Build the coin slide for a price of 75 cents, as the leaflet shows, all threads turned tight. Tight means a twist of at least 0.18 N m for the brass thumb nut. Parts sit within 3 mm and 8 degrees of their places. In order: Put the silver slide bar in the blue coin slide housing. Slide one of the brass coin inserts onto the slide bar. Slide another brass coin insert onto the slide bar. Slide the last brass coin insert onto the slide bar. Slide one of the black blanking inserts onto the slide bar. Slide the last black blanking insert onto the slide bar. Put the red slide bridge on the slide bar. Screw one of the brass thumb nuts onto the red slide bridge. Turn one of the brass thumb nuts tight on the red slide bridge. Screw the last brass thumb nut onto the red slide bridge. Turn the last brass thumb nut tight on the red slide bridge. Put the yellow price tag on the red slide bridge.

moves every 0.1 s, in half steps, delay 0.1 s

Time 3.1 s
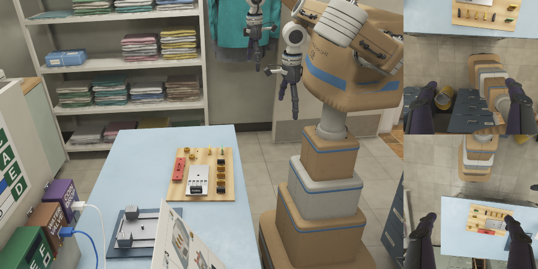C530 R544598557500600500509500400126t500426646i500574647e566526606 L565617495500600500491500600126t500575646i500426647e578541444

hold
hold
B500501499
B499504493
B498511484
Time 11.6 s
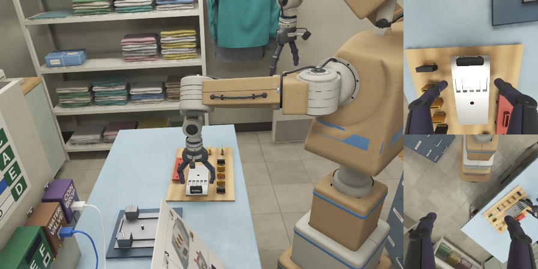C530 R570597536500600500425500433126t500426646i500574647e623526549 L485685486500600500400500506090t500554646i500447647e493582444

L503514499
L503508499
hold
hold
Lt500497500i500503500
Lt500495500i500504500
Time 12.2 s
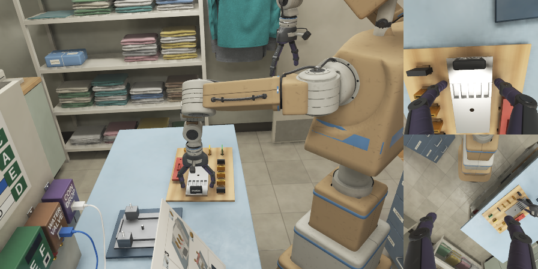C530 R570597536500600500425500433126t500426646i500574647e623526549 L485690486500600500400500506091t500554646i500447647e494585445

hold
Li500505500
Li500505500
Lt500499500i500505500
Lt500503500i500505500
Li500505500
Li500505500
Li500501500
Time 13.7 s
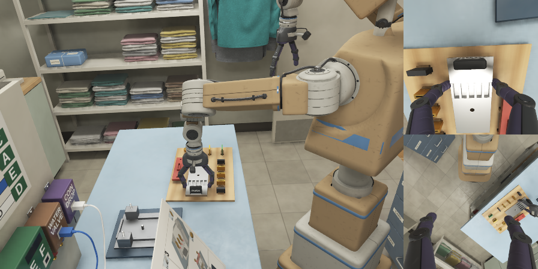C530 R570597536500600500425500433126t500426646i500574647e623526549 L485690486500600500400500506075t500547646i500456646e494585445

L513498499
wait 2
Lt500487499i500517498
Lt500495500i500507500
Lt500501500i500499500
Lt500503500i500497500
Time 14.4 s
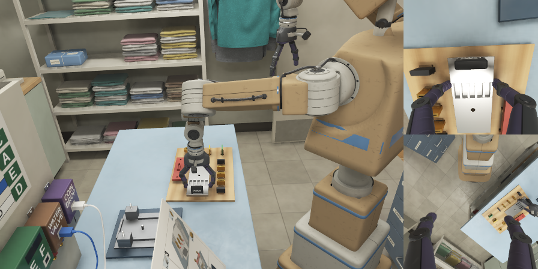C530 R570597536500600500425500433126t500426646i500574647e623526549 L486690486501600500400501506076t500549646i500457646e493585444

Lt500504500i500495500
Lt500506500i500490500
Li500489500
Lt500501500i500489500
Lt500498500i500492500
hold
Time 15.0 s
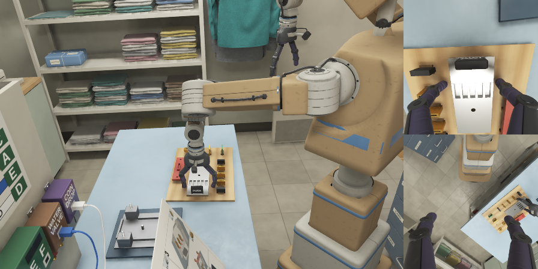C530 R570597536500600500425500433126t500426646i500574647e623526549 L486690486500600500400500506092t500555646i500447646e493585444

L503496499
L503486499i500499500
L503474499i500501500
L504466505i500504500e498478506
L503466509i500504500e501476513
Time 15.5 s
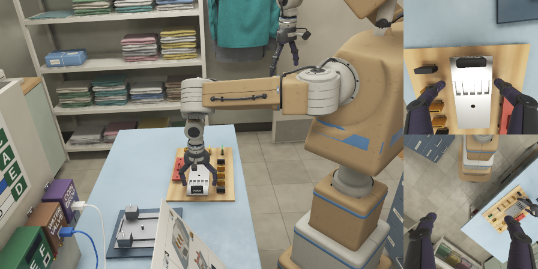C530 R570597536500600500425500433126t500426646i500574647e623526549 L486687486500600500400500506094t500553646i500443647e493583444

L504476519
L506486528i500502500
L506494531
L504496529
L505496518
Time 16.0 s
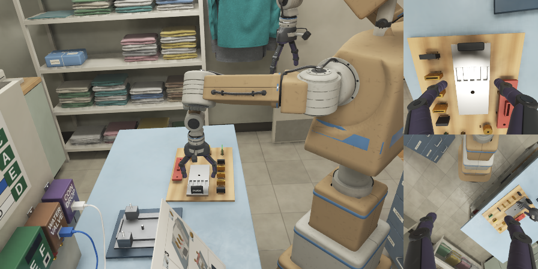C530 R570598536500600500425500433126t500426646i500574647e623526549 L486683492500600500400500506090t500553646i500447646e494580449

L504496505
hold
hold
hold
L500506500
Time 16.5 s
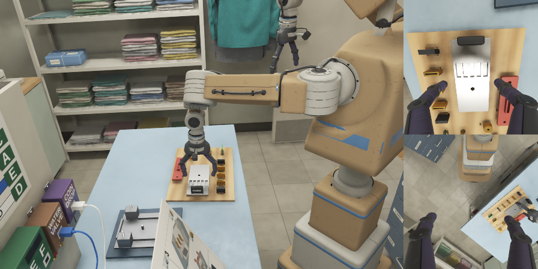C530 R570597536500600500425500433126t500426646i500574647e623526549 L487683494500600500400500506090t500553646i500447646e495580451

L496516499
L497520501
L501518498
L504518498
L503516499
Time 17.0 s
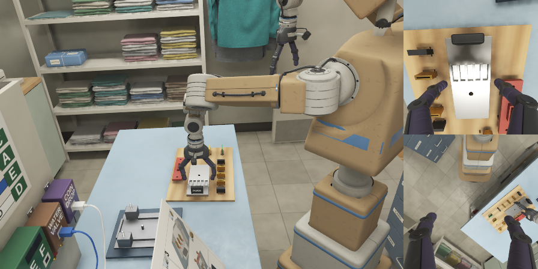C530 R570597536500600500425500433126t500426646i500574647e623526549 L486688494500600500400500506090t500553646i500447646e496583452

L503508499
hold
hold
Lt500496500i500506500
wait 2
Lt500498500i500506500
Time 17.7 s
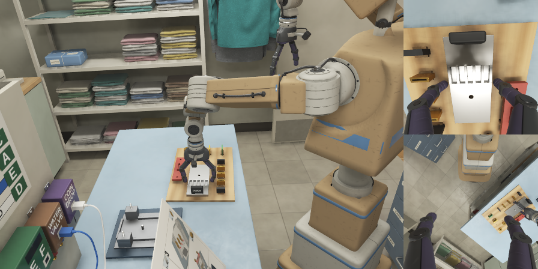C530 R570597536500600500425500433126t500426646i500574647e623526549 L486690494500600500400500506085t500551646i500449646e497585453

Lt500498500i500506501
Lt500503500i500506501
Li500506501
hold
Li500505500
Lt500492500i500509500
Lt500480499i500526497
Lt500469496i500541491
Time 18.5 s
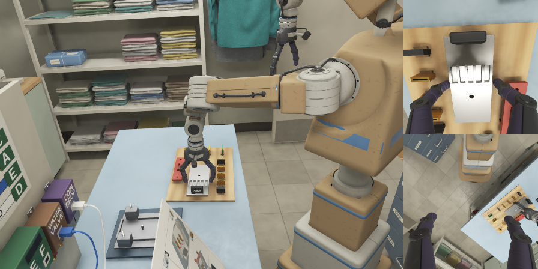C530 R570597536500600500425500433126t500426646i500574647e623526549 L486690494501600500400501506078t500549646i500454647e497585453

Lt500470495i500544488
Lt500470494i500546487
Lt500470494
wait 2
L503484499499496502500
L501466498499490502500
L501448498502480501500
L501438491502472501500
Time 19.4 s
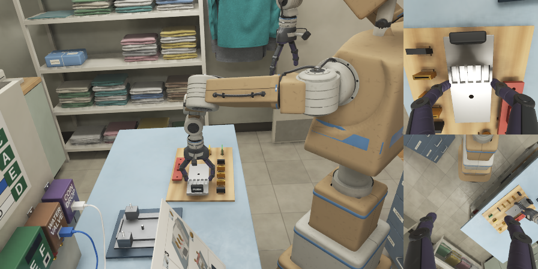C530 R570598536500600500425500433126t500426646i500574647e623526549 L485687494500600499400500502073t500545646i500455646e496584452

L494436484500468500500
L488438475498464499500
L482450466498464499500
L478460457500464500500
L474472452500464500500
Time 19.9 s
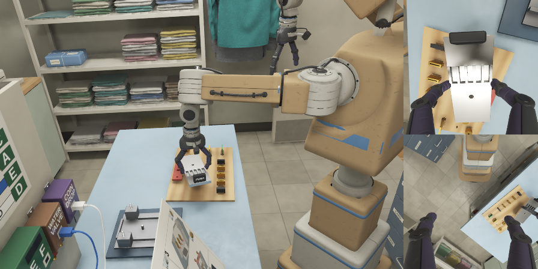C530 R570597536500600500425500433126t500426646i500574647e623526549 L482673489500600500404500472073t500545646i500455646e492576443

L472482448500464500500
L471490447500464500500
L471494447500464500500
L469494446498464499500
L469494446498464499500e498496470
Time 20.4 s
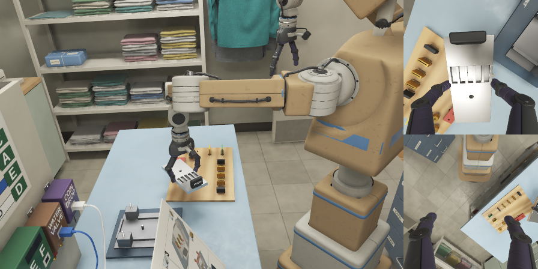C530 R570597536500600500425500433126t500426646i500574647e623526549 L474669475500600500419500441073t500545646i500455646e489575429

L471494447499464502500
L471494447499466502500
L471494447500466500500
L470494444500464500500
L471494447499464502500
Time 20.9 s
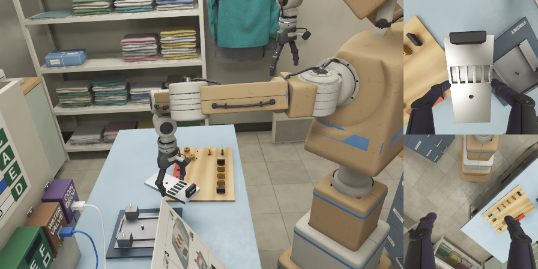C530 R570597536500600500425500433126t500426646i500574647e623526549 L464670460501600500444500417073t500545646i500455646e489575419

L472494448499464502500
L471494447499464502500
L472496445500464500500
L472500445500464500500
L471504450499466502500
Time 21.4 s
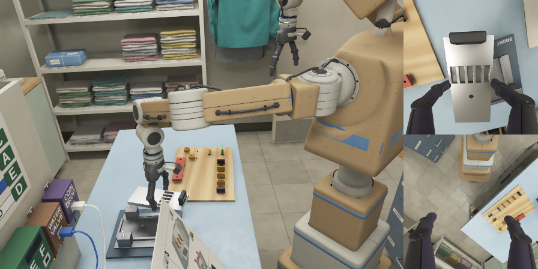C530 R570597536500600500425500433126t500426646i500574647e623526549 L455670445501600500475500403073t500545646i500455646e490576411

L473514453499468502500
L481522463499476502500
L491524477501486503500
L500520493
L503510499
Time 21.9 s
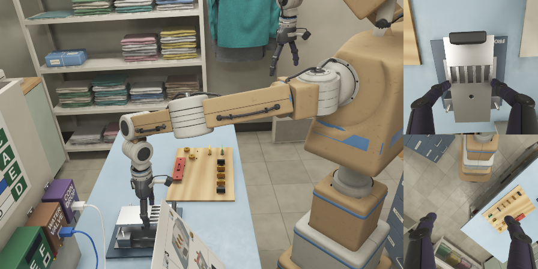C530 R570597536500600500425500433126t500426646i500574647e624526549 L449676435500600500500500400073t500545646i500455646e490580410

L504500501
hold
hold
hold
L502498501
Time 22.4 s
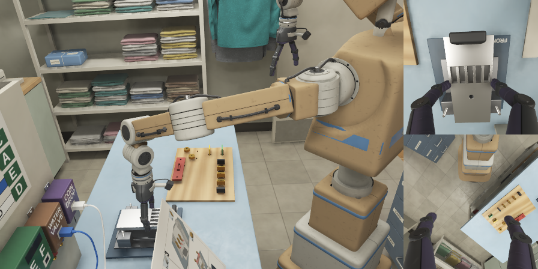C530 R570597536500600500425500433126t500426646i500574647e624526549 L448678435500600500500500400073t500545646i500455646e490581410

L501504503
L503508502
L504510501
L503510499
L503508499500500500500
